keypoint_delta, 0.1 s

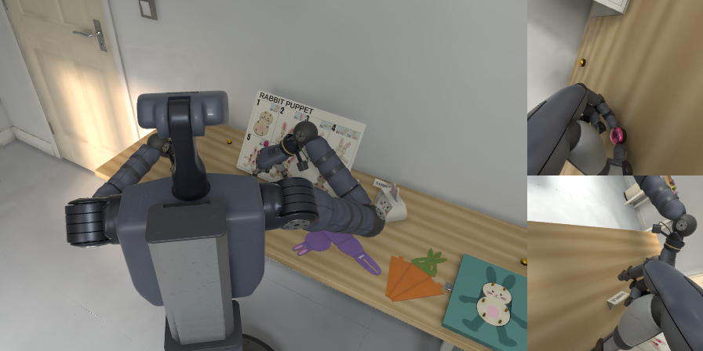R 16 875 1062, -2 97 26, -100 0 -8, 72, tips 15 -12 123, 16 106 124, 6 43 75, -10 40 66, -21 39 60. L -299 988 1259, -22 93 30, -81 0 -59, 15, tips 17 -18 106, 19 -53 108, 6 -43 74, -10 -40 66, -21 -39 60. Base. Camera 987, 0 63 78, 100 0 0

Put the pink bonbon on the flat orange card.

R500500500495501500504501501t500500500i500500500m499500500r500500501l500500500 L500496499505500504496500497t500495499i500502498m500500497r500500497l500500497
